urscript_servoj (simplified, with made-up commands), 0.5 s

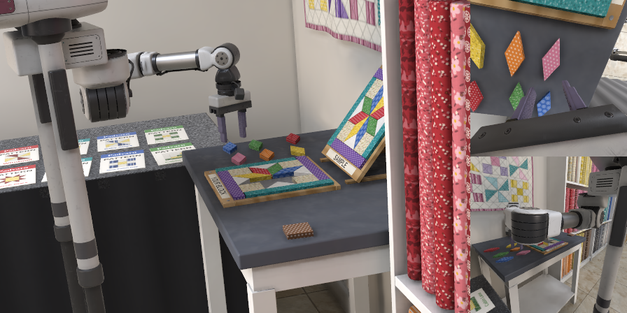R joints -84 91 86 123 87 93 39, 612 152 64, 0 0 -100, -98 -20 0, 53. Torso joints 579. Base. Camera -121 -1822 619, 33 90 -28, 92 -37 -9
servoj([-1.4648, 1.5844, 1.4991, 2.1528, 1.5172, 1.6226, 0.6801])
rq_move(133)
set_torso([0.579])
set_base([0.000, 0.000, 0.0000])

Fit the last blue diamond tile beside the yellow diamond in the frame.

servoj([-1.5300, 1.5582, 1.5376, 1.9951, 1.5717, 1.6027, 1.0783])
set_torso([0.577])
set_base([0.000, 0.000, 0.0003])
